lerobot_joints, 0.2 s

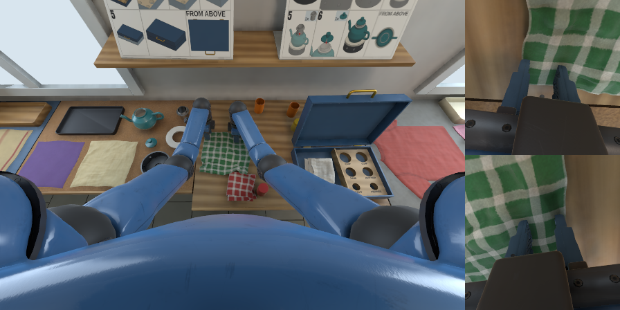R joints -20 35 53 0 -88 -65, 601 -22 13, 1 0 -100, 100 -9 1, 31. L joints -8 33 57 0 -90 -89, 621 138 13, 0 1 -100, -99 12 0, 32. Torso joints 692. Base. Head 0 63. Camera 90 0 798, 46 0 -89, 0 -100 0
{"right_j1.pos": -20.4, "right_j2.pos": 35.4, "right_j3.pos": 52.9, "right_j4.pos": 0.0, "right_j5.pos": -88.1, "right_j6.pos": -64.6, "right_grip.pos": 33, "left_j1.pos": -8.3, "left_j2.pos": 33.3, "left_j3.pos": 56.6, "left_j4.pos": -0.4, "left_j5.pos": -89.9, "left_j6.pos": -88.5, "left_grip.pos": 34, "t1.pos": 692.0, "forward.pos": 0.0, "left.pos": 0.0, "turn_left.pos": 0.0, "pan.pos": 0.1, "tilt.pos": 63.0}

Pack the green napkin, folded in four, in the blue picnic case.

{"right_j1.pos": -20.3, "right_j2.pos": 35.8, "right_j3.pos": 51.4, "right_j4.pos": 0.1, "right_j5.pos": -87.5, "right_j6.pos": -64.6, "right_grip.pos": 30, "left_j1.pos": -8.3, "left_j2.pos": 33.8, "left_j3.pos": 55.0, "left_j4.pos": -0.3, "left_j5.pos": -89.3, "left_j6.pos": -88.5, "left_grip.pos": 29, "t1.pos": 691.3, "forward.pos": 0.0, "left.pos": -0.1, "turn_left.pos": 0.0, "pan.pos": 0.1, "tilt.pos": 62.9}
